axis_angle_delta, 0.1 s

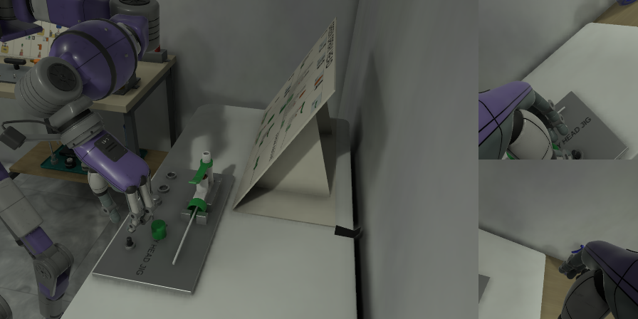R 520 -185 417, 0 0 -100, 100 0 0, 96, tips 15 -12 123, 21 106 124, 4 106 125, -13 107 122. L 565 -18 73, 0 0 -100, -99 -16 0, 18, tips 15 -30 124, 24 -63 125, 6 -63 125, -10 -40 66. Camera 950 -343 508, -41 72 -56, 86 51 3

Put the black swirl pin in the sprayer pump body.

right position: 0.0 0.0 0.0
left position: 0.0 0.0 -0.4; rotation: -0.72 0.00 -0.69 0.1; gripper: 1.8; thumb: 0.0 0.0 0.0; index: 0.0 0.0 0.0; middle: 0.0 0.0 0.0; ring: 0.0 0.0 0.0
